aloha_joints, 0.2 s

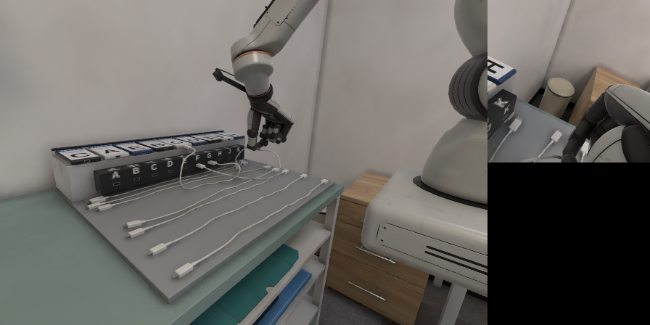R joints -16 16 125 -73 66 131, 548 -34 97, 23 -8 -97, 0 -100 8, 0, tips 24 58 154, 27 73 157, 10 64 89, -14 61 79, -31 60 72. Torso joints 507. Base. Camera 122 546 254, 62 -74 -27, -76 -65 5
[-0.280, 0.276, 2.176, -1.282, 1.150, 2.292, 0.00, 0.024, 0.058, 0.154, 0.027, 0.073, 0.157, 0.010, 0.064, 0.089, -0.014, 0.061, 0.079, -0.031, 0.060, 0.072, 0.507, 0.000, 0.000, 0.000]

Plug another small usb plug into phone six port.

[-0.395, 0.294, 2.137, -1.226, 1.231, 2.287, 0.00, 0.027, 0.076, 0.144, 0.031, 0.055, 0.145, 0.010, 0.064, 0.089, -0.015, 0.061, 0.079, -0.031, 0.060, 0.073, 0.507, 0.000, 0.000, 0.000]
